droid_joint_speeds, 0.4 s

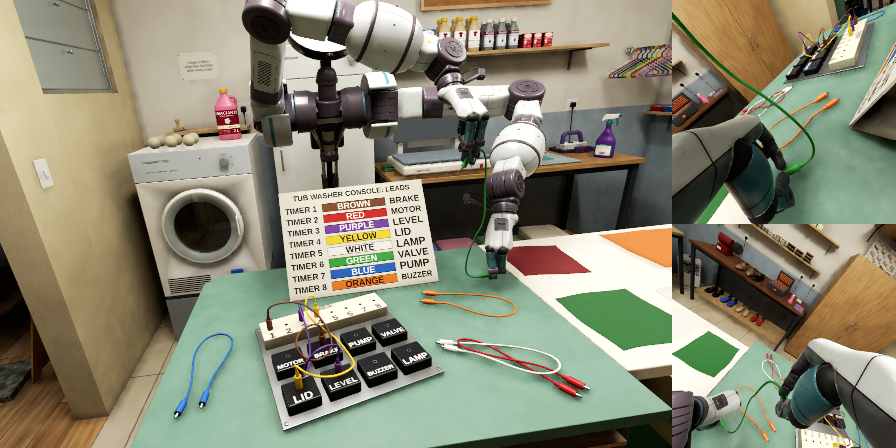R joints 143 -3 -107 99 84 -74 104, 588 287 357, -1 1 -100, 100 0 -1, 0, tips 20 46 153, 24 73 155, 9 56 79. L joints 110 76 -120 115 57 -30 30, 607 370 26, 1 1 -100, -90 43 0, 0, tips 25 -44 134, 27 -70 135, 9 -56 78. Torso joints 511. Base. Camera 1442 -127 536, -93 8 -35, 11 99 -7

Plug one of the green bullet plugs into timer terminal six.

[0.00, 0.00, 0.00, 0.00, 0.00, 0.00, 0.00, 1.00, 0.000, 0.000, 0.000, 0.000, 0.000, 0.000, 0.000, 0.000, 0.000, 0.00, 0.00, 0.00, 0.00, 0.01, 0.00, -0.01, 1.00, 0.000, 0.000, 0.000, 0.000, 0.000, 0.000, 0.000, 0.000, 0.000, 0.000, 0.000, 0.000, 0.000]
